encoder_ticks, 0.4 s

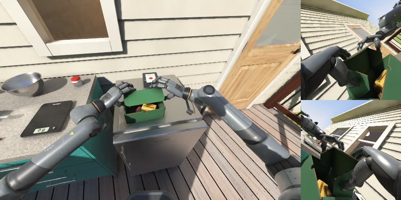R joints 21 50 -20 112 124 -32 -68, 574 -49 164, 39 73 -56, 14 55 82, 87, tips 16 -6 123, 28 98 124, 6 98 125, -17 98 121. L joints 1 54 -22 132 42 -8 0, 543 103 165, 64 -52 -57, -34 47 -81, 75, tips 15 -3 124, 28 -94 125, 6 -96 125, -16 -90 121. Torso joints 633. Base. Head -1 45. Camera 132 -2 541, 71 -1 -70, -2 -100 0
2293,2617,1816,3324,3458,1687,1274,87,16,-6,123,28,98,124,6,98,125,-17,98,121,2055,2657,1794,3545,2530,1958,2045,75,15,-3,124,28,-94,125,6,-96,125,-16,-90,121,633,0,0,2048,2035,2556

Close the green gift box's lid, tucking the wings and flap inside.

2292,2616,1817,3324,3458,1687,1274,85,17,-4,124,28,98,125,6,98,125,-17,97,121,2165,2843,1747,3539,2654,1962,2090,77,16,-2,124,28,-95,125,6,-98,125,-16,-92,121,633,0,0,2048,2036,2556
